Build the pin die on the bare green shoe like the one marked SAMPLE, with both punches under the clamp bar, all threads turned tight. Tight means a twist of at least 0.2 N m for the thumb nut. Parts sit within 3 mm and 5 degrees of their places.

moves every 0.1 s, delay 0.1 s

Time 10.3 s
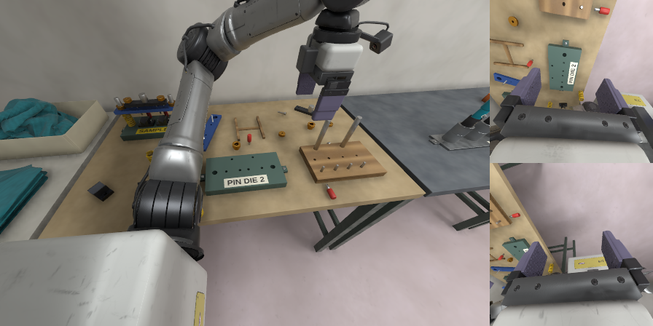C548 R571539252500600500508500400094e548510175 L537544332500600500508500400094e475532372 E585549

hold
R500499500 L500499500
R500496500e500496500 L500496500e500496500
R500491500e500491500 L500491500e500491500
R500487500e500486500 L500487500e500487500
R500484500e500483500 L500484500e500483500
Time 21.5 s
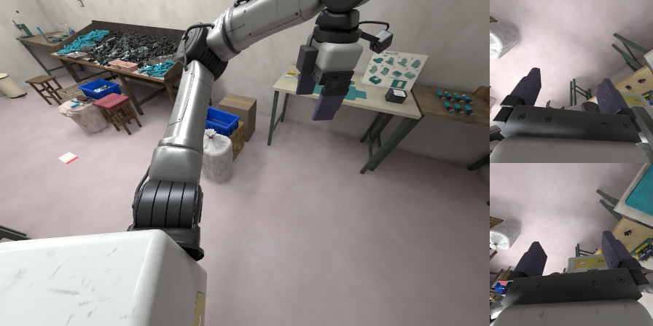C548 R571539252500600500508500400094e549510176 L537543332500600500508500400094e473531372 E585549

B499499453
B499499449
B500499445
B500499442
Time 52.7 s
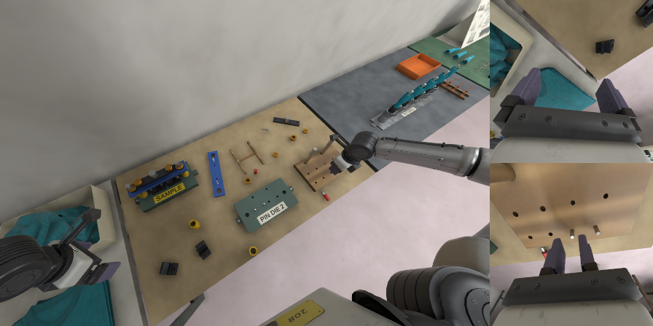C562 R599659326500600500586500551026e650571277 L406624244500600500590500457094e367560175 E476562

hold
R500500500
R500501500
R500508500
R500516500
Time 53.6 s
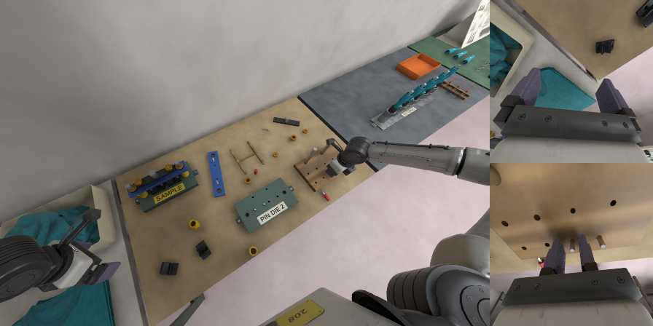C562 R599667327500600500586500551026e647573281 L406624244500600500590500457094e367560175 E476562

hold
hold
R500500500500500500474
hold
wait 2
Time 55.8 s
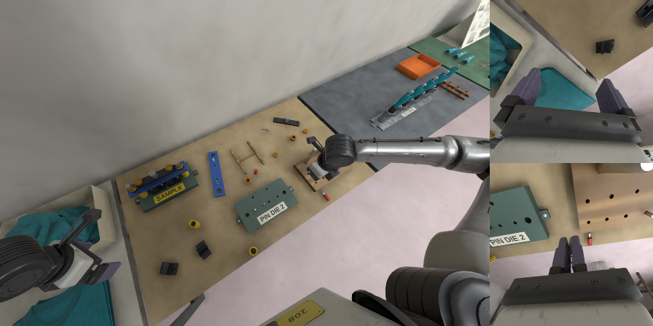C562 R566644312500600501586500551007e642571289 L406624244500600500590500457094e367560175 E476562

R453503479
R454506479
R455509480
R455513480e450511533
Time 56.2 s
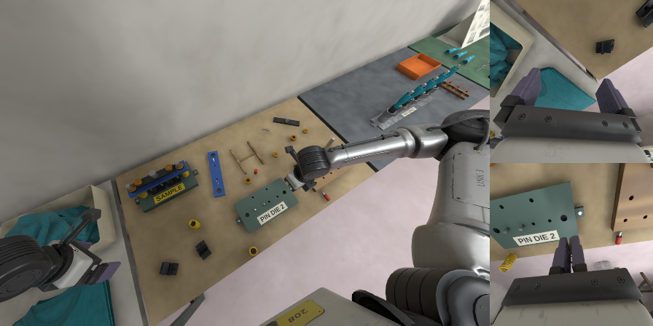C562 R546646303500600500586500551007e626573305 L406624244500600500590500457094e367560175 E476562

R458519481
R463525484
R474528487
R487527493
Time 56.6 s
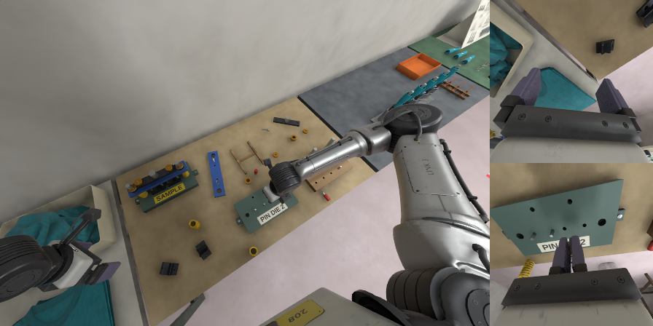C562 R528655295500600500586500551007e604581317 L406624244500600500590500457094e367560175 E476562

R497519498
R500508500
hold
hold
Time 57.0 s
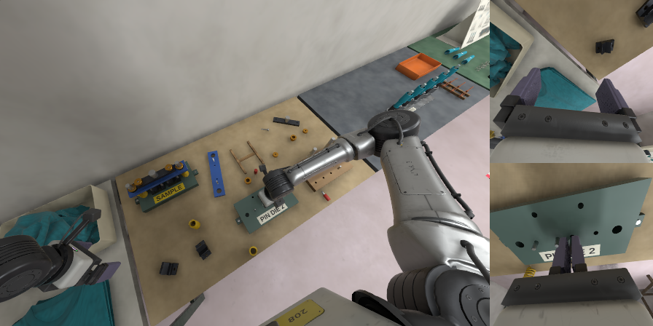C562 R526662294500600500586500551007e599587318 L406624244500600500590500457094e367560175 E476562

hold
R501502500
R502504500
R501506500
R500507500
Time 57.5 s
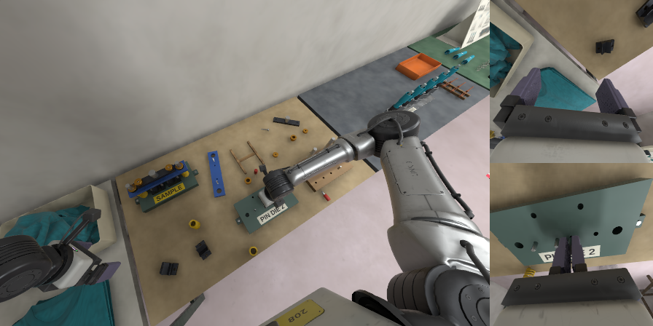C562 R527662294500600500586500551007e599587318 L406624244500600500590500457094e367560175 E476562

hold
hold
hold
R502505499
R503509499499500499500
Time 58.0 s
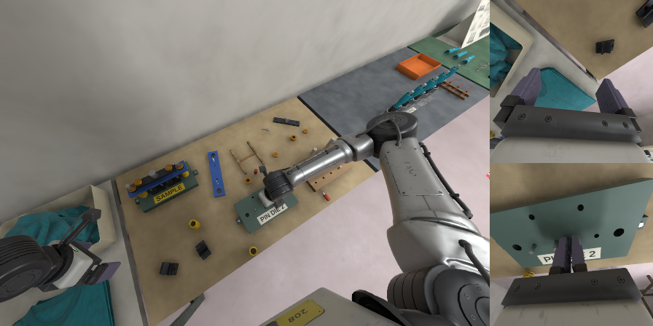C562 R527664294500600500586500551007e599588318 L406624244500600500590500457094e367560175 E476562

R503511499
R503513499e496504500
R503514498
R503515498
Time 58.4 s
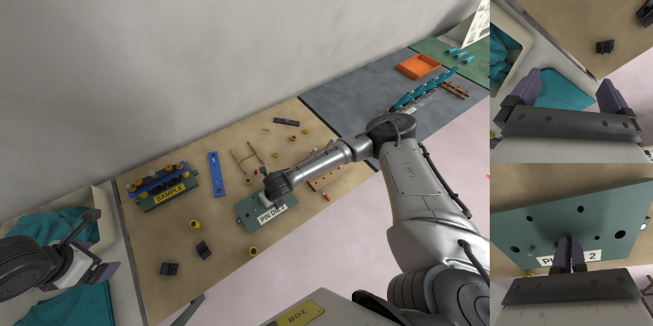C562 R527666294500600499586500551007e599588318 L406624244500600500590500457094e367560175 E476562

R504516498
R505516497499500498500
R505514497
R505513497
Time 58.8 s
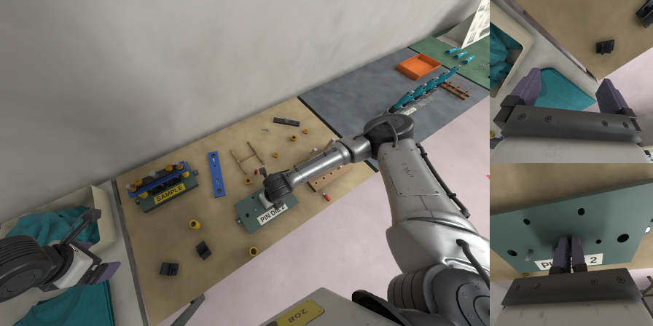C562 R527668294500600500586500551007e598590318 L406624245500600500590500457094e367560175 E476562

R503507499500501499500
R500501500500501500500
R500500500
hold
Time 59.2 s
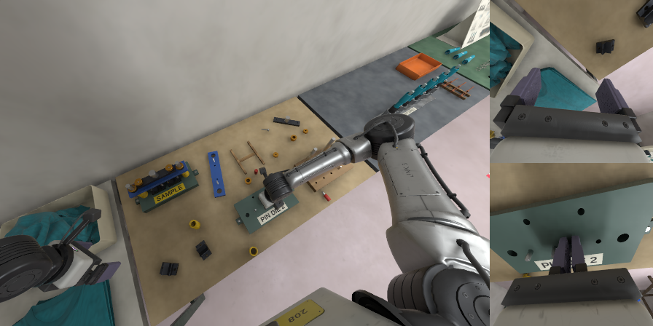C562 R527668294500600500586500551007e598589318 L406624244500600500590500457094e367560175 E476562

hold
hold
R500500500501500500517
hold
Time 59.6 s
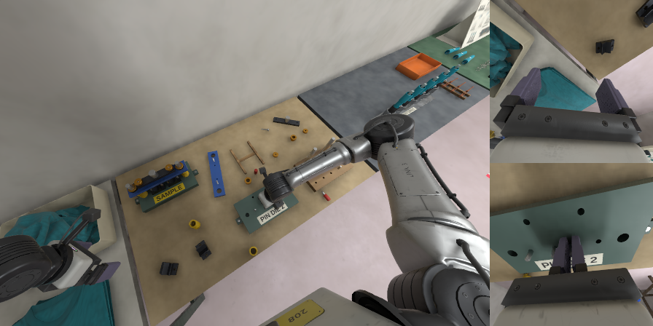C562 R527668294500600500586500550007e598590318 L406624244500600500590500457094e367560175 E476562

hold
hold
hold
hold
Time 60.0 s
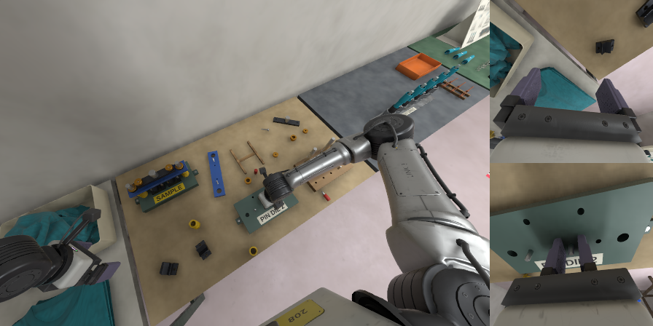C562 R527668294500600500586500550024e598590318 L406624244500600500590500457094e367560175 E476562

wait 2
R499487500
R501473501
R509464505e515474500
R518461509
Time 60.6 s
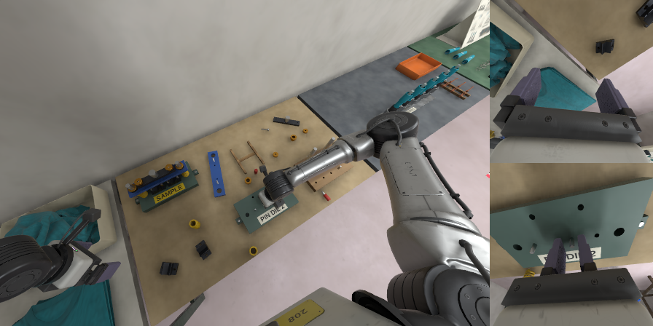C562 R527662294500600501586500550024e600587318 L406624244500600500590500457094e367560175 E476562

R528465513
R537473516
R543481519
R545486521
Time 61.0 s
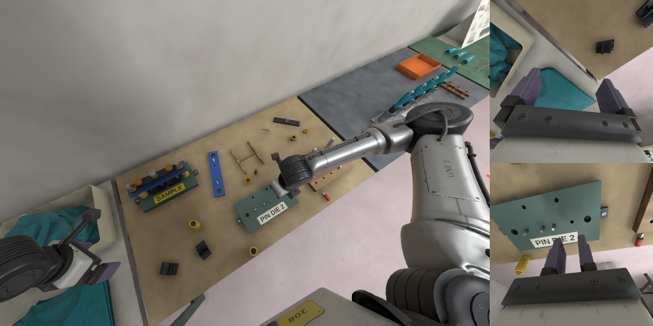C562 R538647299499600501586500550024e615575312 L406624244500600500590500457094e367560175 E476562

R545490521
R545493521
R546496522
R547498522
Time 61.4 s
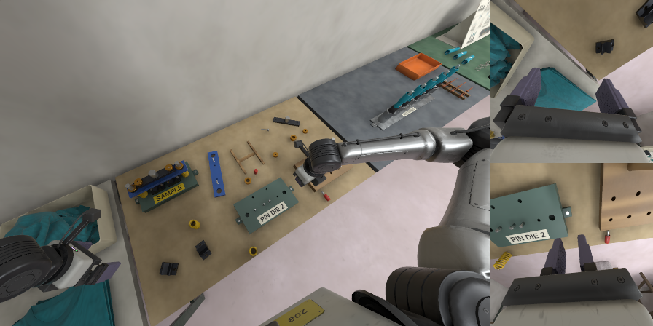C562 R558642309499600500586500551024e635571297 L406624244500600500590500457094e367560175 E476562

R547501522
R546503521
R545506521
R546508522
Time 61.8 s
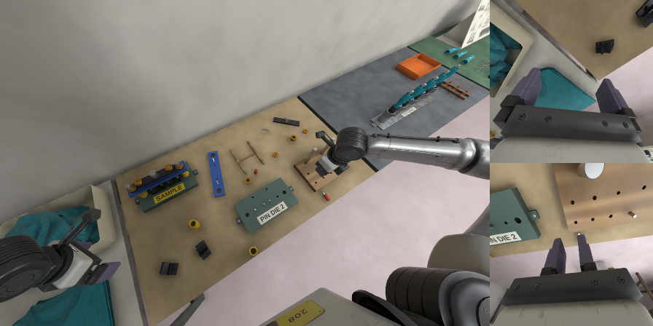C562 R578642318499600500586500550024e647570281 L406624244500600500590500457094e367560175 E476562

R546511521
R544515520
R539521519500500499500
R534526516
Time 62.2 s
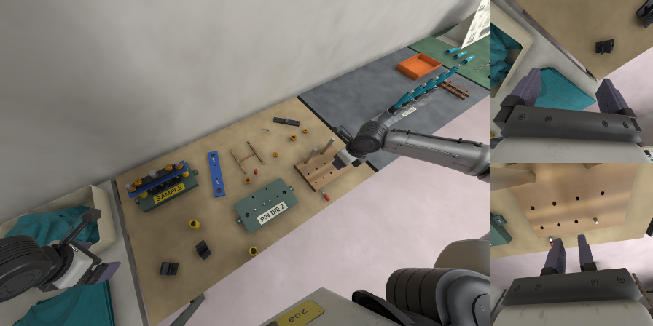C562 R598647327499600500586500550024e652570273 L406624244500600500590500457094e367560175 E476562

R521527510
R509524504
R502514501
hold
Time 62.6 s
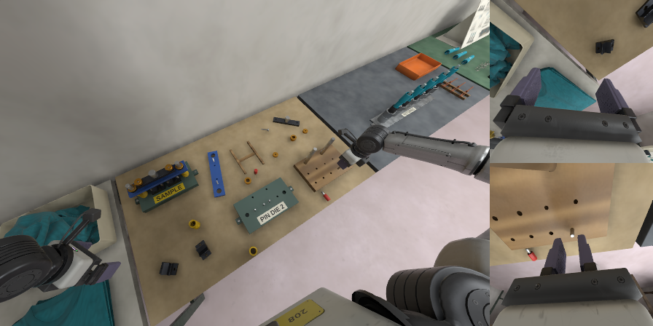C562 R608658332500600500586500551024e651571275 L406624244500600500590500457094e367560175 E476562

R500500500
hold
R499501500
R499508500
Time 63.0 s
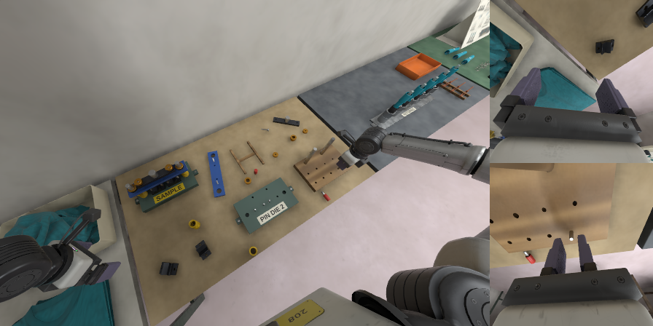C562 R609659332500600500586500550024e650571276 L406624244500600500590500457094e367560175 E476562

R500516501
R500519501
R500517500
R500510500
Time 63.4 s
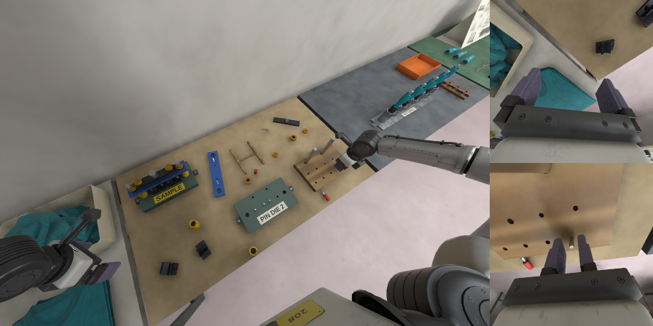C562 R609665333500600500586500550024e649572278 L406624244500600500590500457094e367560175 E476562

hold
R500500500
hold
R500500500500500500476
hold
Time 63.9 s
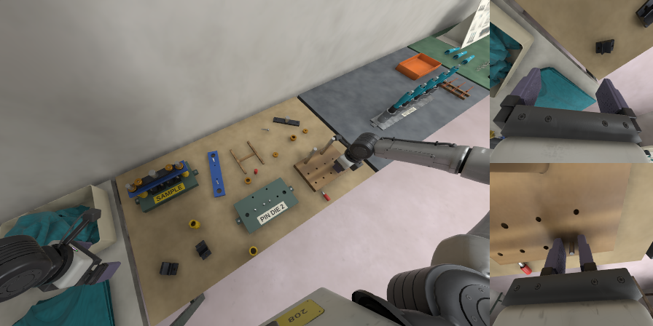C562 R609667333500600500586500550024e648573280 L406624244500600500590500457094e367560175 E476562

hold
hold
hold
hold
hold
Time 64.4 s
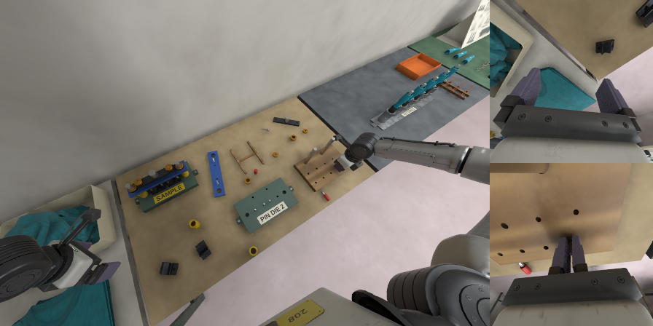C562 R609667333500600500586500550007e648573280 L406624244500600500590500457094e367560175 E476562

hold
R500498500
R499488499
R497477498
R484472493
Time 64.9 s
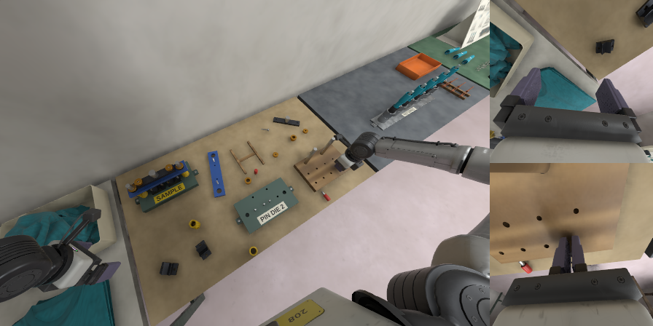C562 R609665332500600500586499550007e649572279 L406624244500600500590500457094e367560175 E476562

R470472487
R461477483
R458481482
R457485481
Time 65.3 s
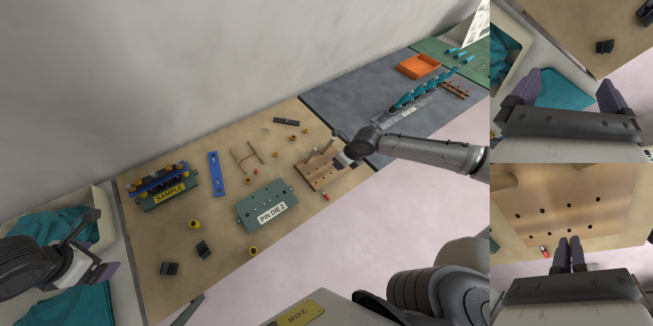C562 R597654327500600500586499550007e650571277 L406624244500600500590500457094e367560175 E476562

R456488480
R456490480
R455491480
R455493480e479502529
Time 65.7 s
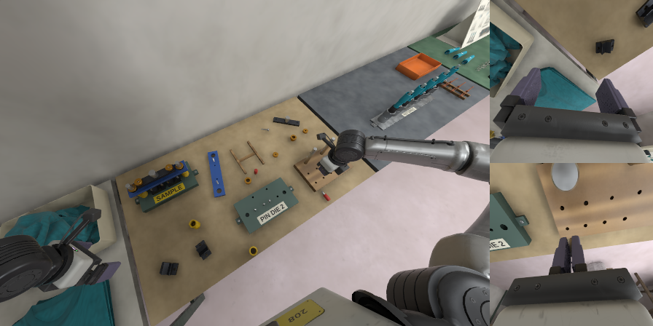C562 R578648319500600500586499550007e646572283 L406624244500600500590500457094e367560175 E476562

R455496480
R455499480
R455502480
R455507480
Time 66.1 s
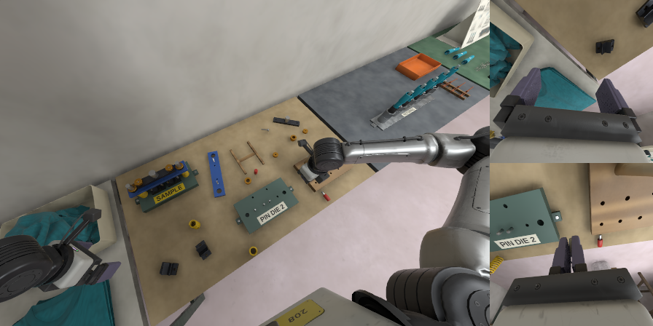C562 R558646310500600501586499550007e635574297 L406624244500600500590500457094e367560175 E476562

R457512481e459512532
R463521483
R471529487
R484530492
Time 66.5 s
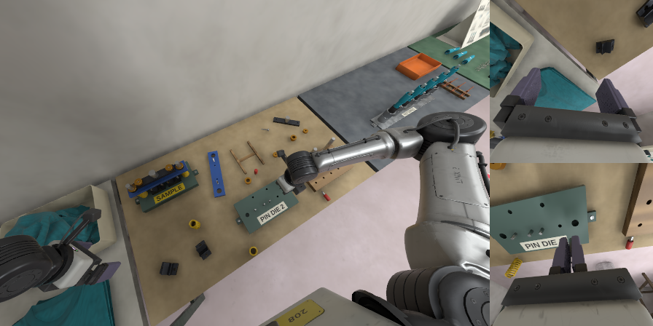C562 R540651302501600500586499550007e617580311 L406624244500600500590500457094e367560175 E476562

R494524497
R500514500
hold
hold
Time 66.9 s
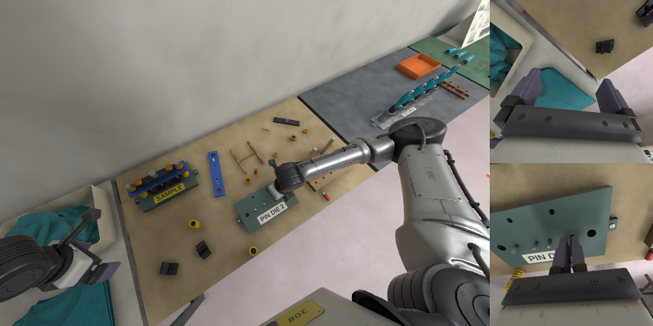C562 R535662299500600500586500550007e611587313 L406624244500600500590500457094e367560175 E476562

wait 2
R500501499
R501503499
R501506499
R500507500
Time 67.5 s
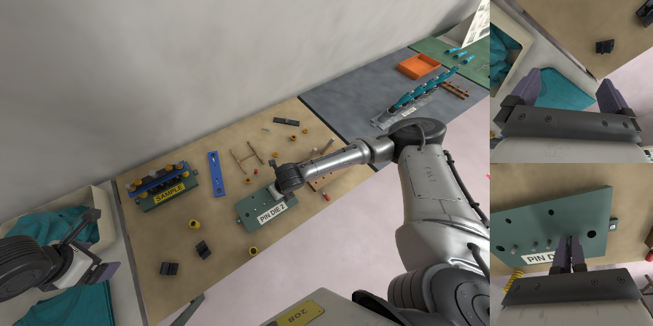C562 R536662299500600500586500551007e611587313 L406624244500600500590500457094e367560175 E476562

R500505500
R500503500
hold
hold
R502506499499500500500
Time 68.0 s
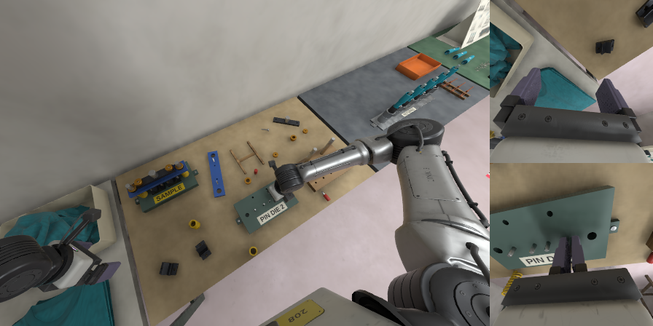C562 R536664299500600500586500551007e611588313 L406624244500600500590500457094e367560175 E476562

R503510497499500499500
R504512497
R504513497
R503515497499500499500
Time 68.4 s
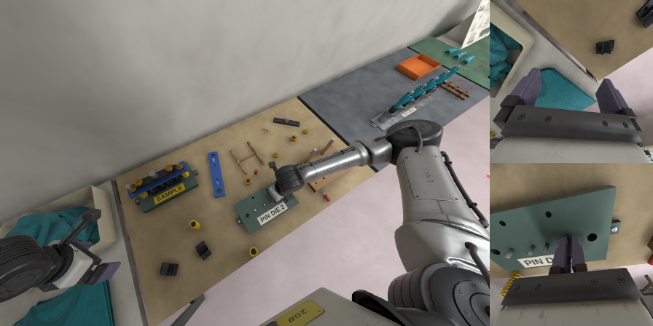C562 R536665299500600500586500551007e611589312 L406624245500600500590500457094e367560175 E476562

R503517498
R504519497e495505501
R504514497e496503501
R504514497499500498500e497506500
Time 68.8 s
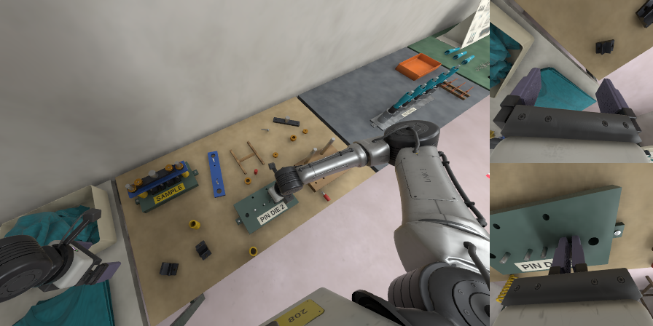C562 R536668299500600500586500551007e610590312 L406624245500600500590500457094e367560175 E476562

R504513497
R501507499499500499500
R499501501500500500500
R498499501
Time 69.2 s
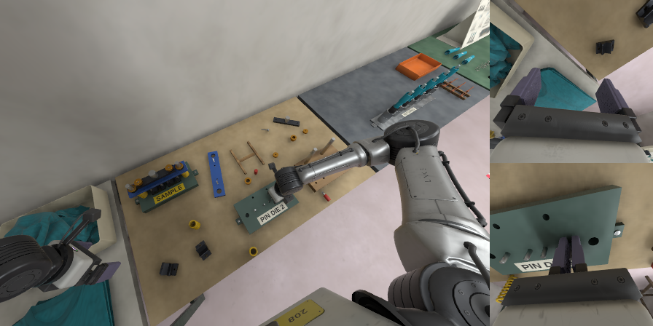C562 R536667299500600500586500551007e610589313 L406624244500600500590500457094e367560175 E476562

hold
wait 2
R498499501500500500519
hold
hold
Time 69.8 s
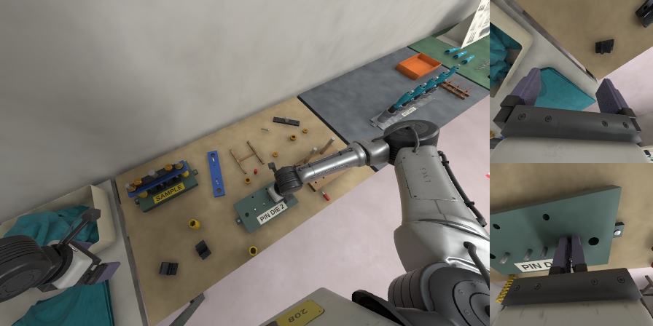C562 R536668299500600500586500551007e610589313 L406624244500600500590500457094e367560175 E476562

hold
hold
hold
hold
